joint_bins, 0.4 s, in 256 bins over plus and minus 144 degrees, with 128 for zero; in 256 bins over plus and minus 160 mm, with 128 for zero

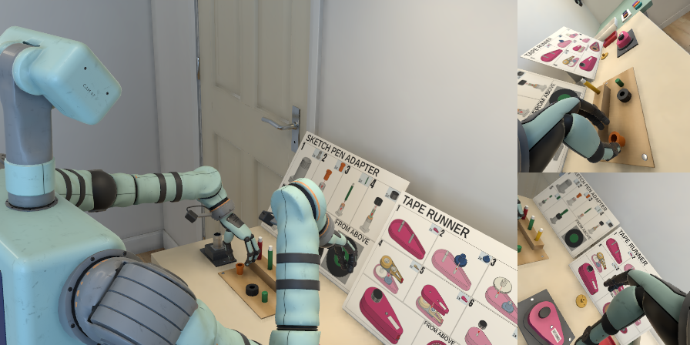R joints 43 13 -12 116 72 -151 91, 499 -132 225, 0 0 -100, 100 0 0, 81, tips 13 -10 103, 18 89 104, 3 90 105. L joints 58 40 -44 44 119 -75 -48, 608 254 47, 0 0 -100, -39 92 0, 31, tips 12 -18 104, 18 -61 105, 3 -62 105. Torso joints 281. Camera -273 -811 851, 61 69 -38, 75 -66 0

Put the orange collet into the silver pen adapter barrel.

128 128 128 128 128 128 128 255 128 128 128 128 128 128 128 128 128 128 126 128 125 128 128 126 99 128 128 128 128 128 128 128 128 128 128
